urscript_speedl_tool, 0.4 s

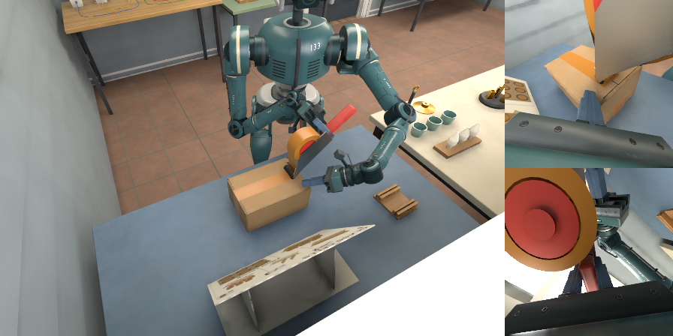R 233 628 713, 42 -1 -91, 57 78 25, 22. L 164 762 616, -89 42 15, 33 40 85, 0. Base. Camera 891, -2 74 67, 100 2 0

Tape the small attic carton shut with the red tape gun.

speedl(in_tool([-0.042, 0.067, 0.000, 0.01, -0.01, -0.19]), a=5) # right
rq_move(255) # right
speedl(in_tool([0.000, 0.000, 0.000, 0.00, 0.00, 0.00]), a=5) # left
rq_move(254) # left
set_base([0.000, 0.000, 0.000])
